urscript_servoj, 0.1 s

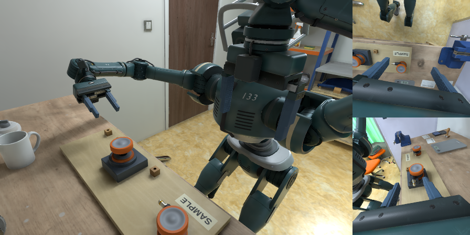R joints 98 54 -86 75 -27 84 -74, 499 -193 158, -13 88 -45, 99 15 0, 60. L joints 158 41 -121 93 -42 107 -135, 361 229 277, 0 0 -100, 0 100 0, 110. Torso joints 266. Base. Camera 663 420 449, -52 -72 -47, -82 58 2
servoj([1.7142, 0.9405, -1.4996, 1.3156, -0.4700, 1.4589, -1.2835]) # right
rq_move(117) # right
servoj([2.7577, 0.7165, -2.1179, 1.6235, -0.7270, 1.8622, -2.3543]) # left
rq_move(0) # left
set_torso([0.266])
set_base([0.000, 0.000, 0.0000])

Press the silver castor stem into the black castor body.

halt
